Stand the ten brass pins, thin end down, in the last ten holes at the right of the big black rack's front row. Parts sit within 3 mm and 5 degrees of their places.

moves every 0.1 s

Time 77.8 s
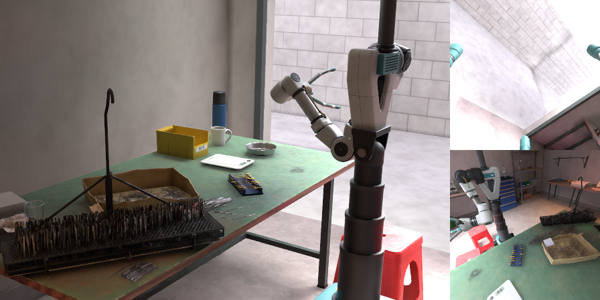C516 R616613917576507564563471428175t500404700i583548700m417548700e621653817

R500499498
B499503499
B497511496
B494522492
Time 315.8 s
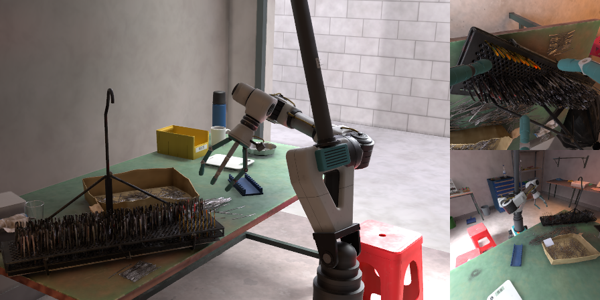C516 R494653712449582476424443468099t500444699i549528700m451528700e549614813

hold
hold
hold
hold
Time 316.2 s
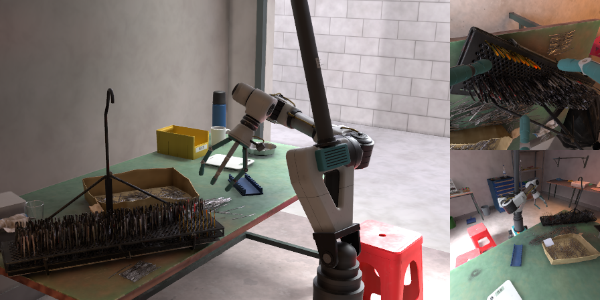C516 R494653712448582476424443468099t500444699i549528700m451528700e550614813

done
